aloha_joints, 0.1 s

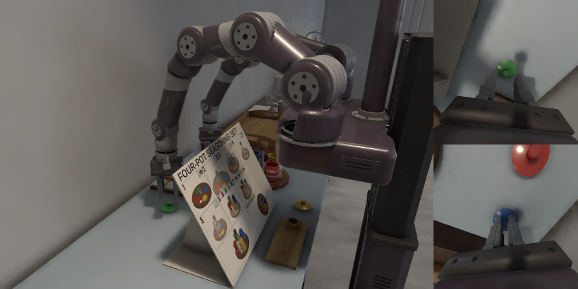R joints 15 77 13 58 0 32 38, 530 -314 27, -1 0 -100, 80 60 0, 15. L joints -12 57 31 70 0 23 -56, 481 97 61, -1 0 -100, 93 37 0, 38. Torso joints 841. Base. Camera -21 843 582, 38 -85 -37, -91 -41 1
[-0.214, 0.997, 0.533, 1.218, 0.001, 0.396, -0.974, 0.40, 0.261, 1.348, 0.229, 1.009, 0.002, 0.558, 0.668, 0.16, 0.841, 0.000, 0.000, 0.000]

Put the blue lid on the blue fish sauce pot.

[-0.214, 0.997, 0.532, 1.218, 0.001, 0.396, -0.974, 0.40, 0.264, 1.344, 0.234, 1.014, 0.009, 0.546, 0.659, 0.11, 0.841, 0.000, 0.000, 0.000]
